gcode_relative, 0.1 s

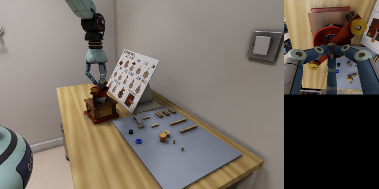R 383 252 175, 1 -7 -100, 92 -38 3, 15, tips 0 -16 147, 11 7 146, -16 10 148. Base. Camera 210 -494 428, 43 81 -39, 89 -46 3

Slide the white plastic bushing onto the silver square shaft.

G91 G1 X0.1 Y0.0 Z1.8 A0.0 B0.0 C0.0 S21.2
M100 (middle) 0.9 -1.0 -0.3
